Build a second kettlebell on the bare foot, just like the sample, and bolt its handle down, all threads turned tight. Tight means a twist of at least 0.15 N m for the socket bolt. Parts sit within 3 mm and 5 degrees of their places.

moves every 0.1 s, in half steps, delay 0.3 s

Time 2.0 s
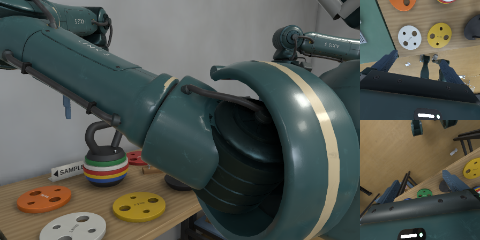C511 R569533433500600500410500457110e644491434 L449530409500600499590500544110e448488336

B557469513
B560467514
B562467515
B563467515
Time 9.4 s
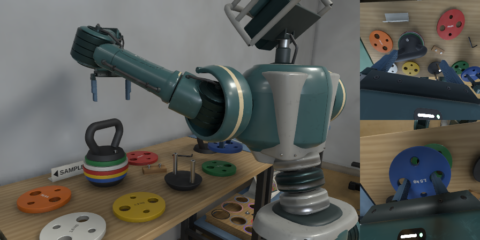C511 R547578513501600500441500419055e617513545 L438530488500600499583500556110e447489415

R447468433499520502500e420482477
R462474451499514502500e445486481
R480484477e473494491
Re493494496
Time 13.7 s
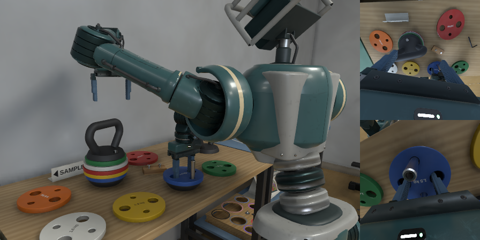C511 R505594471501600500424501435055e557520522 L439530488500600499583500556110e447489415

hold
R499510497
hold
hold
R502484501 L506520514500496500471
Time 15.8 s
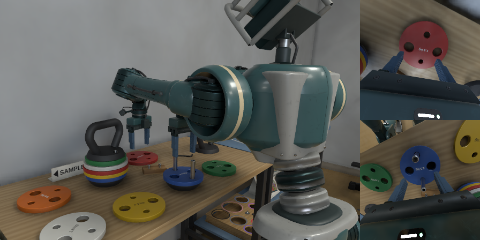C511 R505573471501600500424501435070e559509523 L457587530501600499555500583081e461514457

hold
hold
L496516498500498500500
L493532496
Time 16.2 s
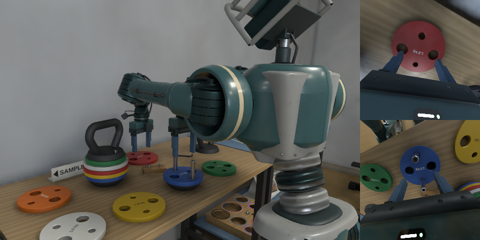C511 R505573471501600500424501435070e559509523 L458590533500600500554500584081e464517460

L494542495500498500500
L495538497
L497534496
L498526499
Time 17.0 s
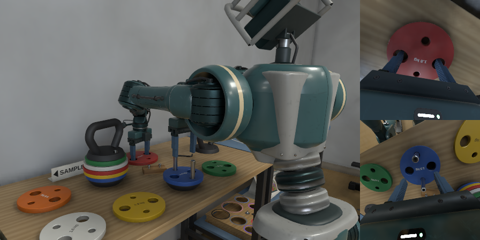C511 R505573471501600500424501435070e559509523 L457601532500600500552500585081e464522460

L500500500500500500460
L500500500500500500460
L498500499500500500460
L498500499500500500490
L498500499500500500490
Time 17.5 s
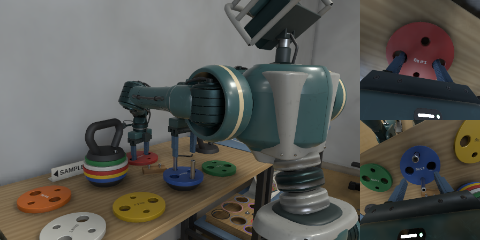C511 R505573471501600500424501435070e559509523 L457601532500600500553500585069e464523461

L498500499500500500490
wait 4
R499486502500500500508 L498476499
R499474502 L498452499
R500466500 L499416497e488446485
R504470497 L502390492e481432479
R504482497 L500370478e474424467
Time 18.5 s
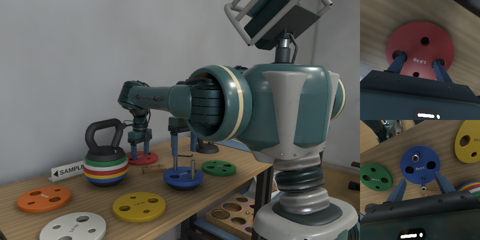C511 R505571471501600500424501435078e559509523 L457600531500600499553500585069e464523460

L498366465e472420454
L498364461e475424452
L500370460e482432452
L502370461e488434453
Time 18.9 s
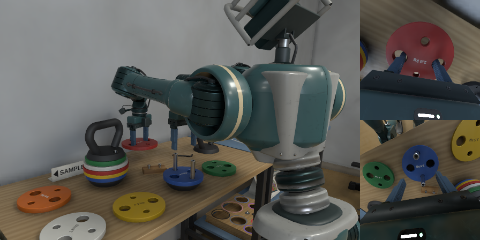C511 R505567471501600500424501435078e560506523 L457580528500600500552500585069e460511456

L500370460e493438456
L499370457e496442455
L500372455e498446456
L500382442e494450445
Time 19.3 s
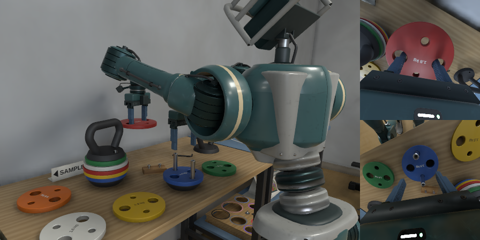C511 R505567471501600500424501435078e560506523 L456556519500600500552500585069e456497446

L498398425e489458429
L497426404e479472409
L497452395e476488402
L498474407e478500415
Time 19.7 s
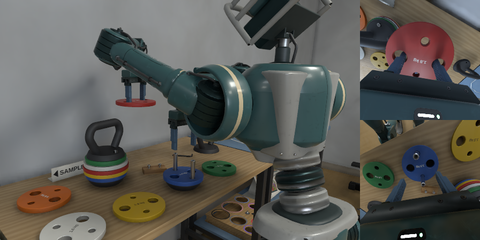C511 R505567471501600500424501435078e560506523 L456533509500600500552500585069e454487436

L499484436e486504439
L501488467e494500468
Le499498488
hold
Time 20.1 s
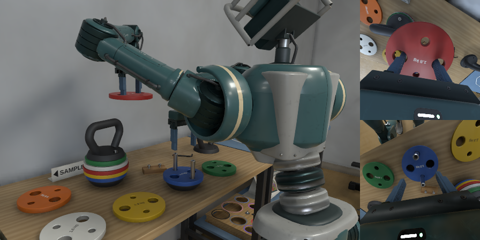C511 R505567471501600500424501435078e560506523 L455527489500600500552500585069e450484417

hold
hold
hold
L503486499
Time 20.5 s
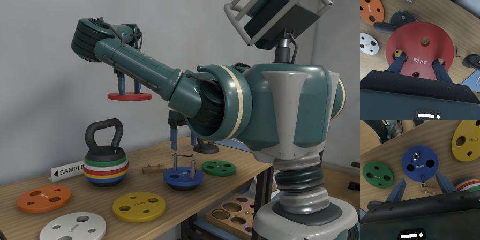C511 R505567471501600500424501435078e560506523 L455527487500600500552500585069e449485413

R503498499 L504484497
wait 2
R503500499
hold
B497501503
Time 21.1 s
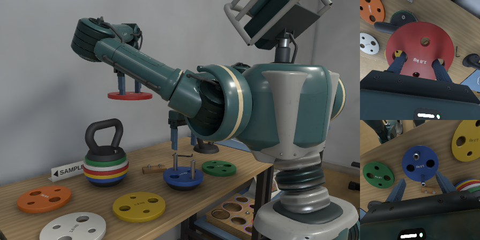C511 R505567471501600500424501435078e560506523 L455526487500600500552500585068e449485413

B491502514
B483504529
B474506544
B466508556
B459509565
B455510572
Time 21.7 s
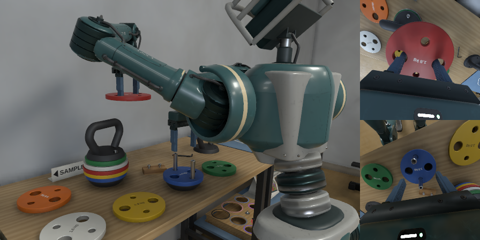C511 R505567465501600500427500432078e557506519 L454527479500600500549500587068e450485405

B454510575
B455509575
B457508571
R502498501499500502500 B461508564
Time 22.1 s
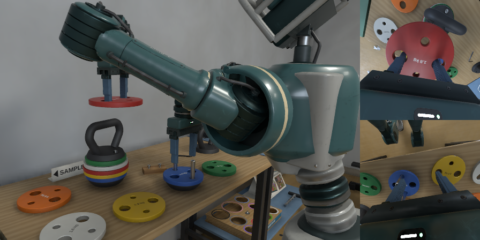C511 R505567437501600500440501420078e547506500 L453526441500600500532500595068e463485368

B468507554
B475506541
B485503526
B494501511
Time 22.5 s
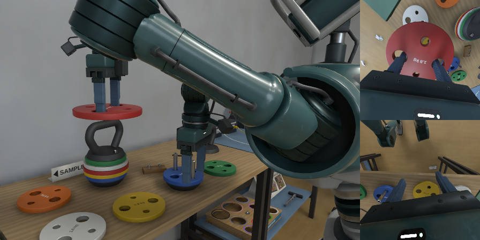C511 R512567406501600501458501409078e540506476 L460526400500600500512500599068e484485330

hold
hold
hold
hold
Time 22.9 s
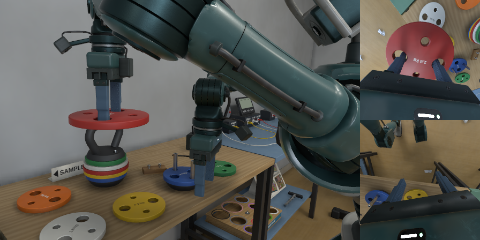C511 R517566394500600500466500406078e538506466 L465526383500600500504500600068e496485316

hold
hold
R486508515500508500500
R466520532500516500500
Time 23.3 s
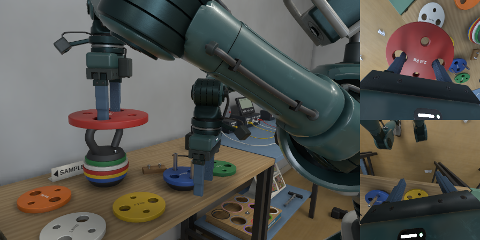C511 R516567394500600500466500406078e538506467 L465526384500600500504500600068e495485316

R443532550500526500500
R428540562500532500500
R420544569500536500500
R417546575502538501500
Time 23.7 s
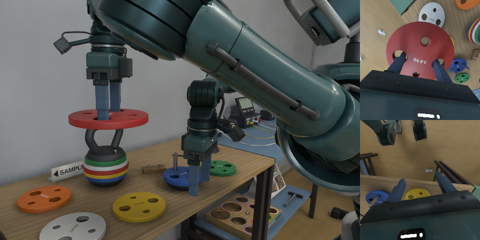C511 R513568397500600500461500408078e539507468 L465526384500600500504500600068e495485316

R417546575501538503500
R416546572501536503500
R419546571499536502500
R423542567500534500500
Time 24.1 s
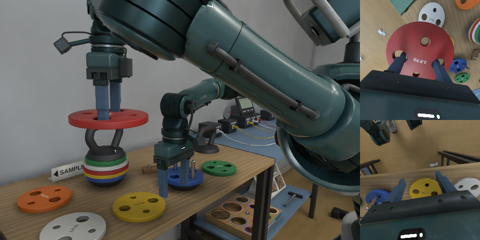C511 R496577411501600500439501421078e539513472 L465526384500600500504500600068e495485316

R441532553502528501500
R459522535501518503500
R480510517501508503500
R493502505
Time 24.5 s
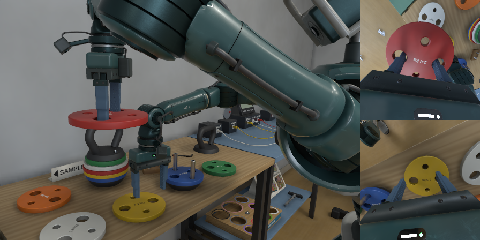C511 R479587426501600499421500439078e538520471 L465526384500600500504500600068e495485316

hold
hold
hold
hold
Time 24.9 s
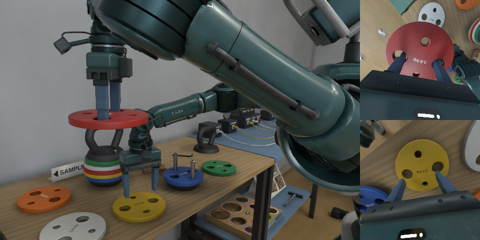C511 R473590431500600500416500446078e538523468 L465526384500600500504500600068e495485316

hold
R500498500
hold
R500498500
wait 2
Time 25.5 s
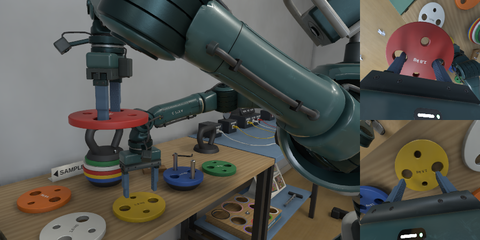C511 R473590430500600500416500446078e538523468 L465526384500600500504500600068e495485316

R500514496
R500530491
R501538489
R500534491500498500500
R500530496
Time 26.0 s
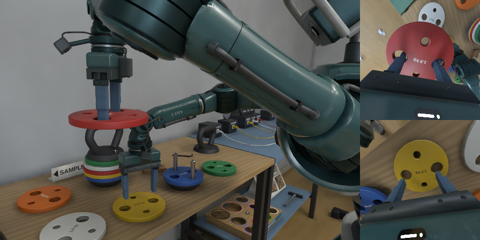C511 R473592430500600500416500446078e537523468 L465526384500600500504500600068e495485316

R501524498
R502514501
hold
hold
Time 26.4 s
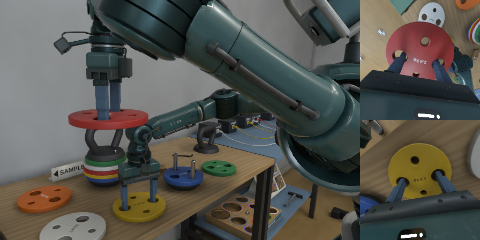C511 R472599428500600500416500445078e537528464 L465526384500600500504500600068e495485316

R502498501499500502460
R502498501499500502460
R502498501500500500460
R500498500500500500460
R502498501500500500490
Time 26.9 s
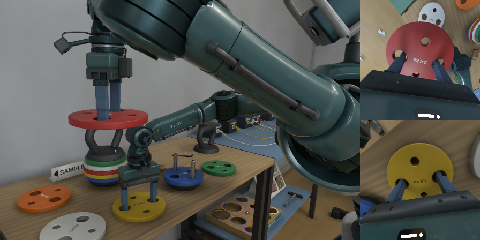C511 R473600428500600500416500445077e537529465 L465526384500600500504500600068e495485316

R502498501500500500490
R502498501500500500490
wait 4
R502478501
R502456501
R499430506
R503414517499498502500
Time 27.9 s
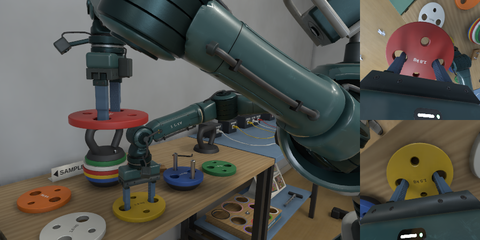C511 R473600428500600500416500445065e537529465 L465526384500600500504500600068e495485316

R506406546502492501500
R508410573502488501500
R510420586500488500500
R511430580500488500500
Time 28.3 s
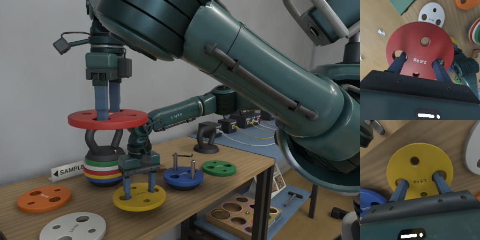C511 R473591430500600500417500445065e538523468 L465526384500600500504500600068e495485316

R509440561500490500500
R507454544500494500500
R504470522
hold
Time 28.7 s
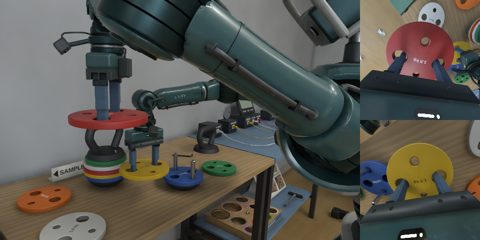C511 R474576446500600500422500438065e542515479 L465526384500600500504500600068e495485316

hold
hold
hold
hold
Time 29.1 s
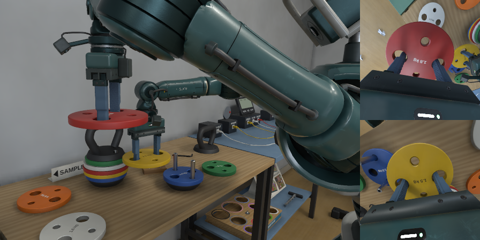C511 R475571452501600500424500435065e544513482 L465526384500600500504500600068e495485316

hold
R504488500
hold
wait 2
R524488510501496503500
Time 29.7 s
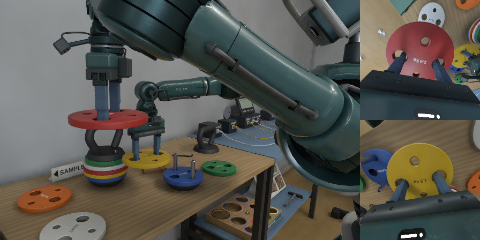C511 R475572452501600500424500435065e544513482 L465526384500600500504500600068e495485316

R545490521501494503500
R565490535500496500500
R576488541e555488568
R581488544e560484567
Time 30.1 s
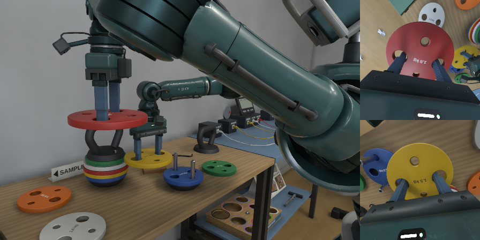C511 R477572453500600500425500434065e545513484 L464527384501600500504500600068e495485316

R580488541e565486562
R575488538e562492554
R565488535e556492544
R549488527e543494531
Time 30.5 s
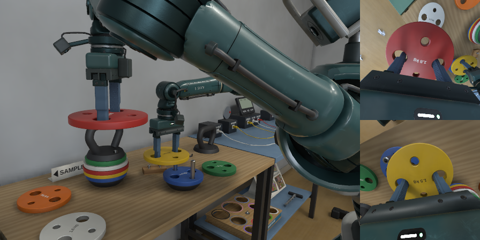C511 R492572462500600500425500433065e556511498 L465527384500600500504500600068e495485316

R536490518e530494520
R522496509e515498510
R512502504e508504506
R504506500e500504500
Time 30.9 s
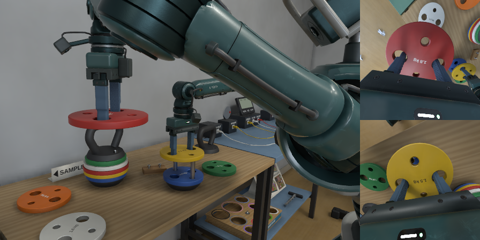C511 R504572469500600500425500433065e568510508 L465526384500600500504500600068e495485316

R504506497e498504499
Re498502499
R503498499
hold
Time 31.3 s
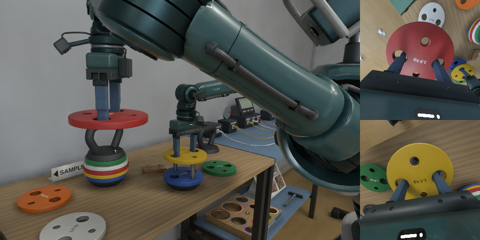C511 R506574470500600500425500433065e570511509 L465527384500600500504500600068e495485316

hold
R503488499
R503480499
hold
R498488499
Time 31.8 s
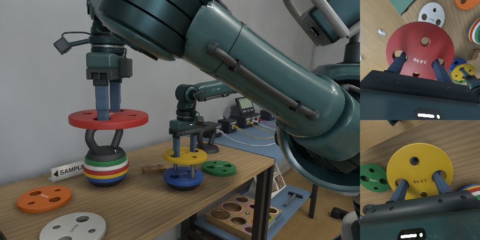C511 R506574470500600500425500433065e570512509 L465526384500600500504500600068e495485316

R500498500
R500502500
R503498499
hold
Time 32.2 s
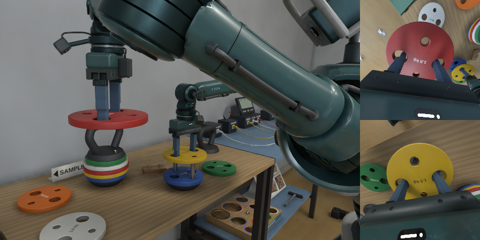C511 R505574470500600500425500433065e570511509 L465526384500600500504500600068e495485316

hold
hold
R505506498
R505526498
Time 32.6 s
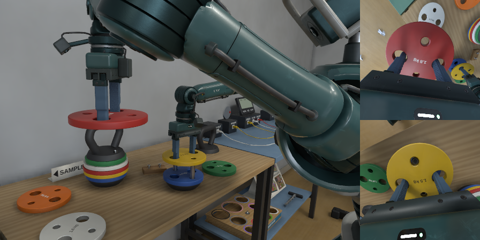C511 R505576470500600500425500434065e570512509 L465526384500600500504500600068e495485316

R505542498
R505542498e493516496
R505532498e495512497
R505520498e496510498
R505514498e496508498
